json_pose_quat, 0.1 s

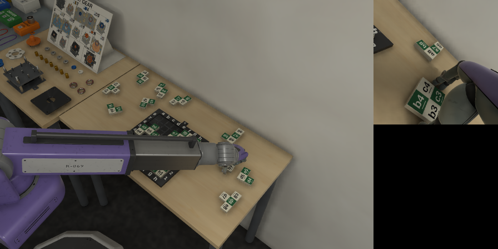R 600 -464 816, 2 -1 -100, 100 -6 2, 69, tips 15 5 122, 24 89 123, 6 89 123, -9 31 79, -18 32 70. Base. Camera -172 -684 1907, 59 32 -74, 50 -87 2
{"arm": {"position": [0.600, -0.464, 0.816], "rotation": [0.011, 0.729, 0.685, 0.005], "gripper": 0.069, "thumb": [0.015, 0.005, 0.122], "index": [0.024, 0.089, 0.123], "middle": [0.006, 0.089, 0.123], "ring": [-0.009, 0.031, 0.079], "little": [-0.018, 0.032, 0.070]}, "base": [0.000, 0.000, 0.000]}

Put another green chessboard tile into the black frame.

{"arm": {"position": [0.600, -0.464, 0.815], "gripper": 0.067, "thumb": [0.015, 0.006, 0.121], "index": [0.024, 0.088, 0.123], "middle": [0.006, 0.088, 0.123], "ring": [-0.009, 0.031, 0.078]}}
